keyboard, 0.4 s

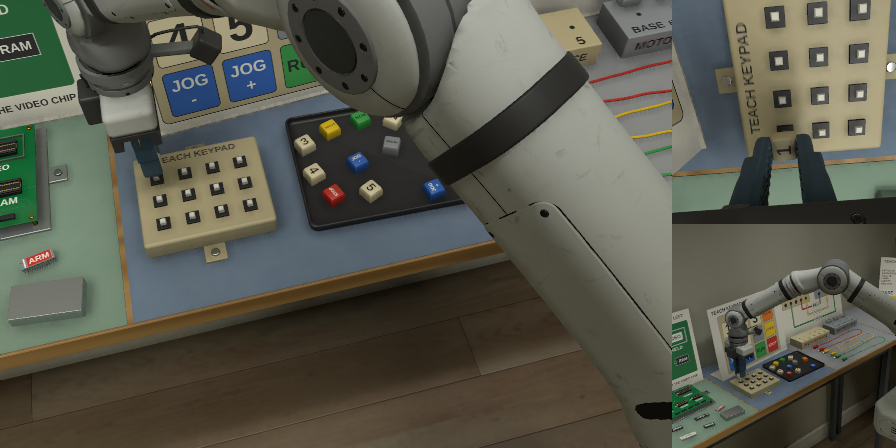R -215 620 527, 0 100 0, 25 0 -97, 19. Camera 685, -1 82 57, 100 2 0

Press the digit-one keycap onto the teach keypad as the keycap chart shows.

> f17 s1 e1 x19
